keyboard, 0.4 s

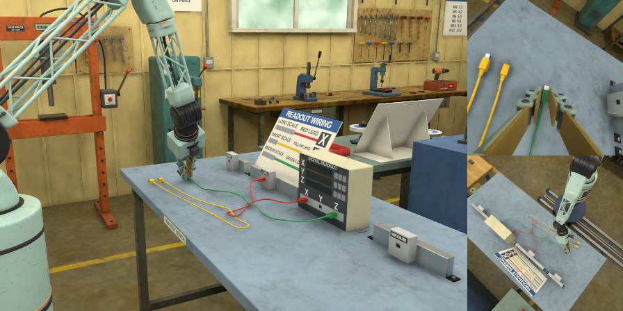R -193 503 1781, -8 79 60, 77 -33 55, 17. Base. Camera 537, 0 24 97, 100 1 0

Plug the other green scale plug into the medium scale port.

> d7 w4 k7 j9
